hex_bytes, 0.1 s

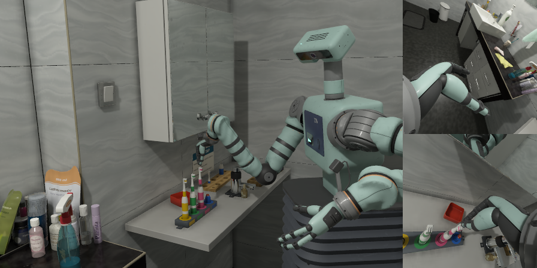R -18 417 1495, -15 99 -7, -44 0 90, 0, tips 13 34 105, 14 43 105, 5 37 62. L 191 367 775, -66 37 66, 49 -45 74, 81, tips 13 10 103, 18 -89 104, 3 -89 105. Base. Camera 1401, 0 19 98, 100 3 0

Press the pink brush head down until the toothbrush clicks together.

7FF801804800800800FEC8008008008008008008008007EC7FC7F97FD800800800000800800800800800800800800800800800800
